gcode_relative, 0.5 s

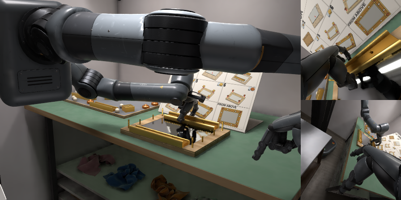R 456 -526 103, -1 1 -100, -10 100 1, 71, tips 17 -13 122, 29 105 124, 6 43 75, -13 40 67. L 620 1 29, -6 26 -96, -90 -44 -7, 27, tips 16 -17 108, 27 -75 109, 6 -45 63, -14 -43 56. Base. Camera -112 -860 393, 53 81 -25, 84 -55 1

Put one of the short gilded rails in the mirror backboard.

T1 G91 G1 X0.0 Y0.0 Z0.0 A0.0 B0.0 C0.0 S69.9
T2 G91 G1 X0.6 Y0.2 Z52.1 A0.0 B0.0 C0.0 S33.1
T2 M100 (thumb) 0.8 3.4 2.5
T2 M100 (index) 0.1 -4.6 2.0
T2 M100 (middle) 0.0 0.1 7.9
T2 M100 (ring) 0.0 1.5 6.9
